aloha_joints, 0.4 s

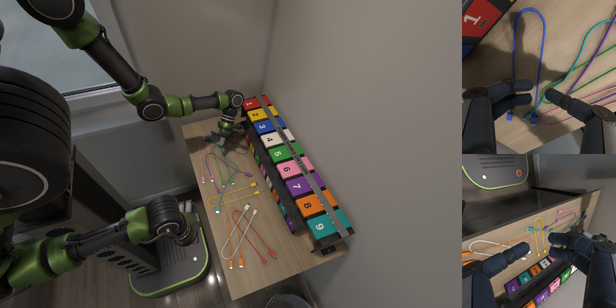R joints -4 -46 136 -9 -79 -77, 231 -156 176, 24 53 -81, 0 84 54, 25, tips 0 -22 130, 12 21 130, -12 21 130. L joints 5 11 70 27 -111 44, 469 208 46, 0 0 -100, -69 -72 0, 16, tips 0 17 129, 12 -16 130, -12 -16 130. Torso joints 782. Base. Camera 260 -436 910, 20 54 -82, 95 -33 1
[0.087, 0.190, 1.215, 0.470, -1.930, 0.767, 0.12, 0.000, 0.017, 0.129, 0.012, -0.016, 0.130, -0.012, -0.016, 0.130, -0.067, -0.811, 2.370, -0.151, -1.381, -1.342, 0.20, 0.000, -0.022, 0.130, 0.012, 0.021, 0.130, -0.012, 0.021, 0.130, 0.782, 0.000, 0.000, 0.000]

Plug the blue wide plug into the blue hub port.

[0.080, 0.233, 1.061, 0.457, -1.828, 0.720, 0.12, 0.000, 0.017, 0.130, 0.012, -0.016, 0.131, -0.012, -0.016, 0.131, -0.066, -0.811, 2.370, -0.151, -1.381, -1.342, 0.20, 0.000, -0.022, 0.130, 0.012, 0.021, 0.130, -0.012, 0.021, 0.130, 0.782, 0.000, 0.000, 0.000]
